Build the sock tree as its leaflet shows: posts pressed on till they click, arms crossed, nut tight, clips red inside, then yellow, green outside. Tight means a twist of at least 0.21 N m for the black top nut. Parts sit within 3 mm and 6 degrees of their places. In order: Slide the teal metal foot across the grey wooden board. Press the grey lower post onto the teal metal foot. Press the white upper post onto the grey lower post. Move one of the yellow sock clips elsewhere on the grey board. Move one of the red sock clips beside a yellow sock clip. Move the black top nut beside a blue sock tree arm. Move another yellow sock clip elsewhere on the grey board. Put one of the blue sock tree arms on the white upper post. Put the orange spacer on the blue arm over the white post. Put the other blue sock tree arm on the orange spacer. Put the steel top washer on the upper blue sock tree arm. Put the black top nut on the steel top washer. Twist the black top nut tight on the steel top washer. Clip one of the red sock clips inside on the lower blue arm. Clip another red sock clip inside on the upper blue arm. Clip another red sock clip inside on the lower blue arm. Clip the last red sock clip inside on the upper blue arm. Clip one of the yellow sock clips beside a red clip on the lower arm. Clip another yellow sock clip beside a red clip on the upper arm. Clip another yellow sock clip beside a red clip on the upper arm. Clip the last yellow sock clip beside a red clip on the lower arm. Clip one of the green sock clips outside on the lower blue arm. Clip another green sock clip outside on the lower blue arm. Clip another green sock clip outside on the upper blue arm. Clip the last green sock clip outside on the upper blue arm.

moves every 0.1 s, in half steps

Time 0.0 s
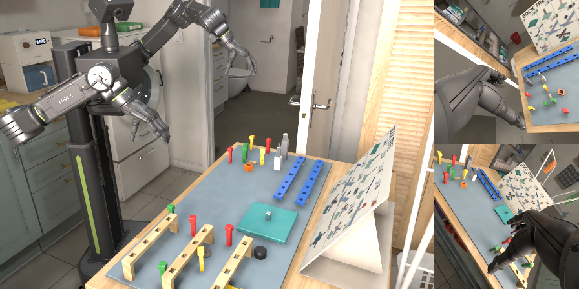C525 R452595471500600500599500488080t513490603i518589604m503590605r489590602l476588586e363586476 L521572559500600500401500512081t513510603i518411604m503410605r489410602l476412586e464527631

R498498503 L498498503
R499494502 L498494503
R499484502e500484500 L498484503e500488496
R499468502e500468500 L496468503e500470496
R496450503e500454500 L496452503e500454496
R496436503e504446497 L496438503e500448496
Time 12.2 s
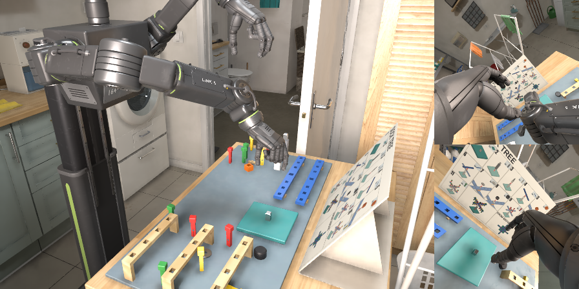C525 R534608451500600500589500455038t513504605i513572606m505536562r492534556l482533550e451536428 L519535455500600500411500546049t513492605i520432606m505429605r492466556l482467550e492494543

R500552504t500507499i500489500 L552564616t500495500i500504500m500505500e549510605
R499554502t500510500i500495500 L551572613t500496500m500503500e544516602
R497558501t500511500i500496500 L550574612e540526600
R497558501t500503500i500496500 L548576611t500491499i500505499m500506499r500500499l500500499e542540601
R499558502t501514498i502482496m500500498r500500498l500500498 L549578610t500499500i500501500m500501500r500501500l500500499e539546598
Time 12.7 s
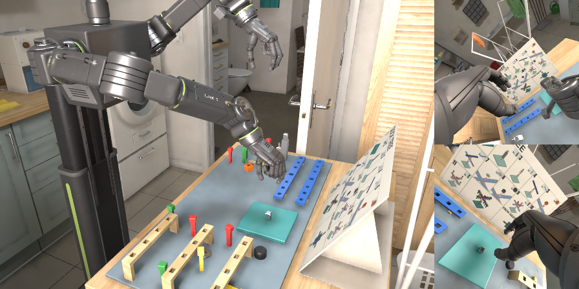C525 R534619452500600500589500455021t513515605i513561605m505536562r492534556l482533550e452543429 L530549479500600500411500546035t513485604i520437605m505437605r492466556l482467550e501497566

R498558503t500502500i500498500m500501500r500500499l500500499 L549582610i500499500r500501500l501500500e532548594
R497558501500500500500t500508499i500494499 L548586607r500500501l500500501e525548590
R497558501t499498501i498508502m500500501r500500501l500500501 L545588603t500501500r500499500e519550584
R497554501i499505501 L543590600e517558580
R497548501 L542594597e519576581
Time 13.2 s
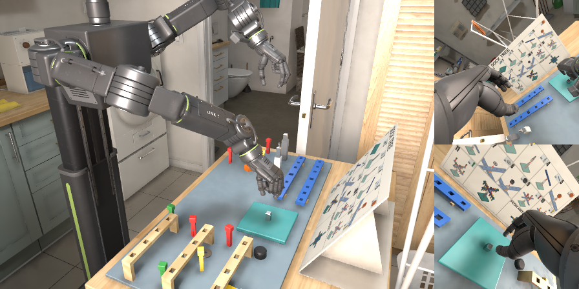C525 R534632452500600500589500455014t513520605i513558605m505537562r492533556l482533550e454551432 L541567500500600500411500546036t513485604i520436605m505437605r492466556l482467550e507507585

R497544501t500499500 L541598594
R497538501 L541602591e512588573
R497530501e498534508 L542604590e505586569
R497522501e495532504 L540604589e499582564
R497514498 L539604590e494582561
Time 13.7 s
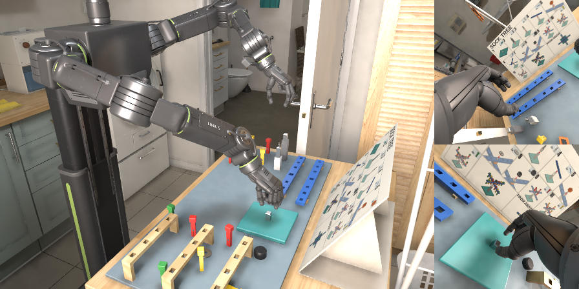C525 R534639452500600500589500455016t513519605i513559606m505536562r492533556l482533550e454557433 L550588519499600500411499546036t513485604i520436605m505437605r492466556l482467550e508525601

L537604589e488578558
L539604590
L540602589
L540602589e487560532
L537598585e488552525
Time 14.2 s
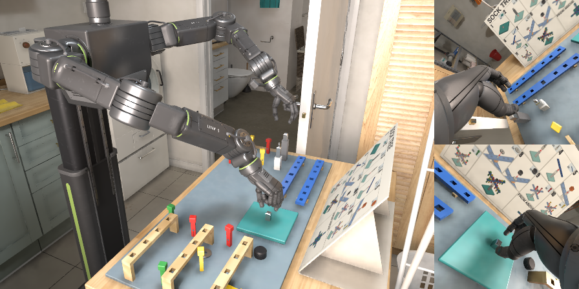C525 R534640452500600500589500455016t513519605i513559606m505536562r492533556l482533550e454558433 L559610538499600500411499546036t513485604i520436605m505437605r492466556l482467550e505538611

L531584572e490540517
L523564557e496524507
L513538535
L504518518
hold
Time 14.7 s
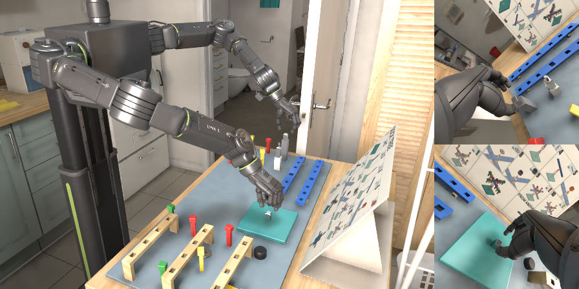C525 R534640452500600500589500455016t513519605i513559606m505536562r492533556l482533550e454558433 L564623549499600500411499546036t513485604i520436605m505437605r492466556l482467550e504544614

hold
L498498499
R497498501
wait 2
R497498498 L495496497
hold
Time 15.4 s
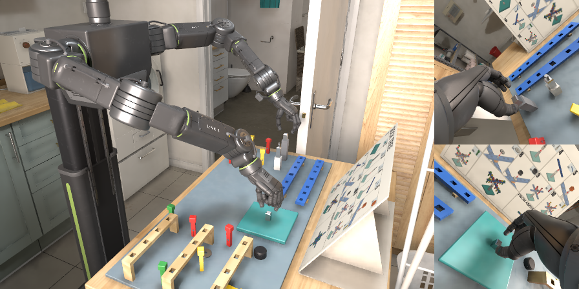C525 R534640452500600500589500455016t513519605i513559606m505536562r492533556l482533550e454558433 L564623549500600500411500546036t513485604i520436605m505437605r492466556l482467550e504544614

hold
R497498498
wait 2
R495516497 L497514501
R495532497 L498530503
R495544497 L497546505
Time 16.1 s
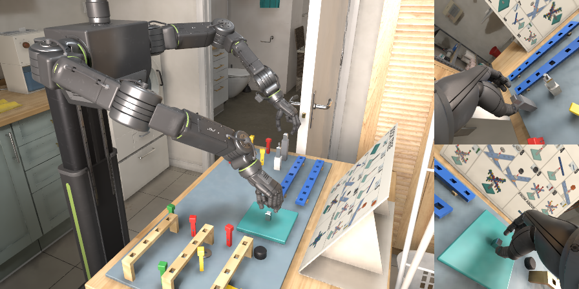C525 R534643452500600500589500455016t513519605i513559606m505536562r492533556l482533550e454560434 L564625549500600500411500546036t513485604i520436605m505437605r492466556l482467550e504545614

R497540498 L496550503
R497528498 L496548500
L496540500
L496526500
R496500500
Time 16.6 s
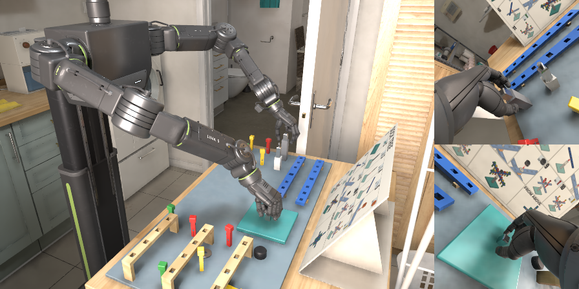C525 R534648451500600500589500455016t513519605i513559606m505536562r492533556l482533550e454564435 L564634549500600500411500546036t513485604i520436605m505437605r492466556l482467550e505549611

hold
hold
hold
Rt500506500i500494500
R497500498
Rt500506500i500494500
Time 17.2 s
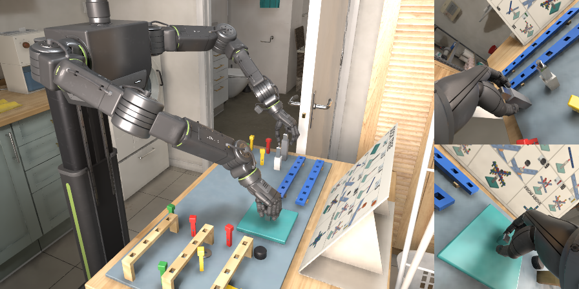C525 R534648452500600500589500455010t513523605i513556606m505536562r492533556l482533550e454564435 L563635549500600500411500546036t513485604i520436605m505437605r492466556l482467550e506549611

Rt500505500i501494500
Rt500505500i501494500
Rt500505500i501493500
Rt500502499i500497499
R497500501t501515494i502483493m500500499r500500499l501500499
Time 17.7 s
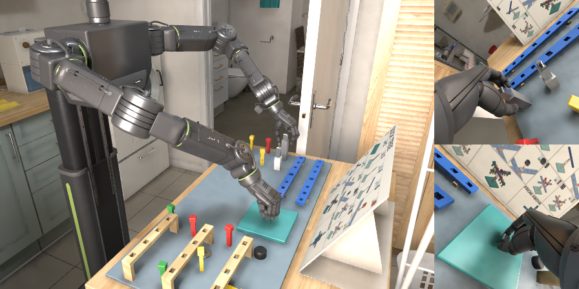C525 R534648451500600500589500455003t513528605i513551607m505536562r492533556l482533550e454564435 L564635549500600500411500546036t513485604i520436605m505437605r492466556l482467550e506549611

Rt503529485i505470483m500500497r500500497l501500498
R496498500t505537477i509462474e497510501
R492494502t505537478i508463475m500500497l501500498e496510495
R488490505m500500497r500500498l500500498e491508491
R481490510t505535479r500500498
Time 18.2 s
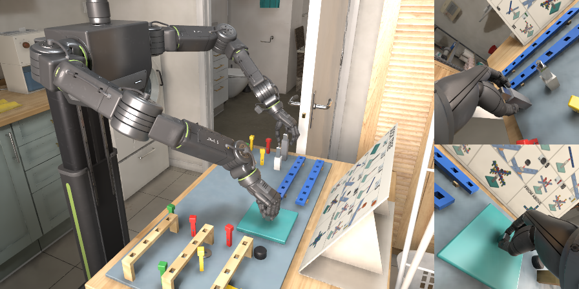C525 R534649452500600500589500455000t513531604i513551606m505537558r492533553l483533547e453565435 L564635549500600500411500546036t513485604i520436605m505437605r492466556l482467550e505549611

R472490514i508462474m500500497r500500498l500500498
R464490519t505532481r500500498
R461490521t505529482m500500498r500500498l500501498
R458492522t504525485i509455473m500500498r500500498
R460492523
